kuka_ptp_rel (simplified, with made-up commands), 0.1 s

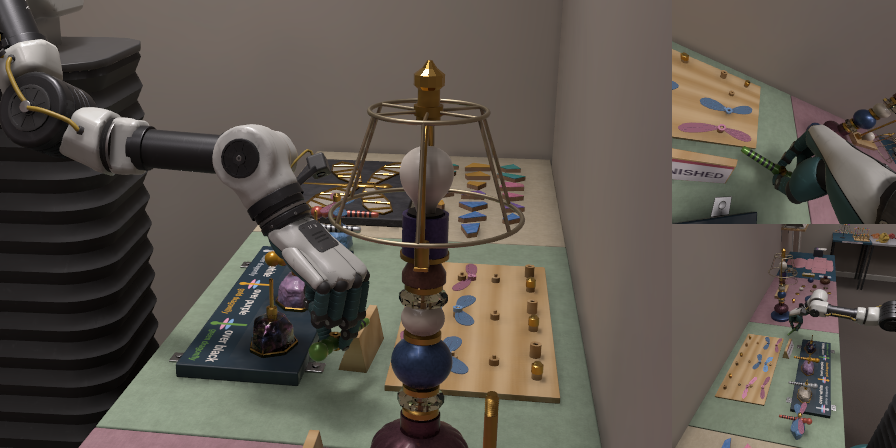R joints 23 26 64 10 -54 23, 538 -498 74, 0 0 -100, 87 -50 0, 1, tips 15 35 124, 16 57 126, 6 45 63, -10 42 56, -22 41 51. Torso joints 418. Base. Camera 643 -1490 526, -10 95 -30, 99 10 0

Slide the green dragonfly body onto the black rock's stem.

GRIP(0.0)
SET_base({forward -2.8, left -3.3, turn_left -1.37})
